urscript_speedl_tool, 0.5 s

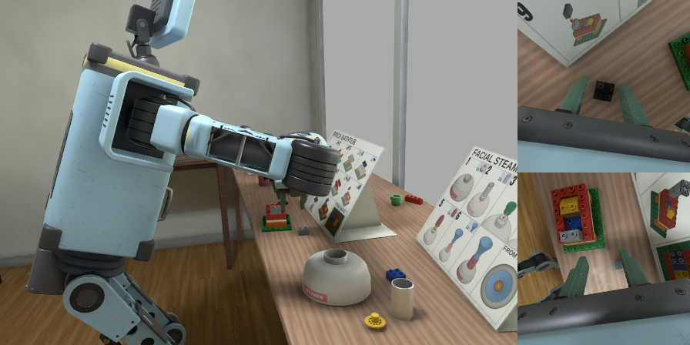R 78 387 1133, -5 89 45, 100 2 6, 47. L 68 437 1420, 28 93 -25, -66 0 -75, 47. Base. Camera 478, -2 24 97, 100 7 0

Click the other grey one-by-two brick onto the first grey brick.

speedl(in_tool([-0.056, 0.051, 0.062, -0.03, -0.15, -0.08]), a=5) # right
rq_move(146) # right
speedl(in_tool([0.000, 0.000, 0.000, 0.00, 0.00, 0.00]), a=5) # left
rq_move(145) # left
set_base([0.000, 0.000, 0.000])
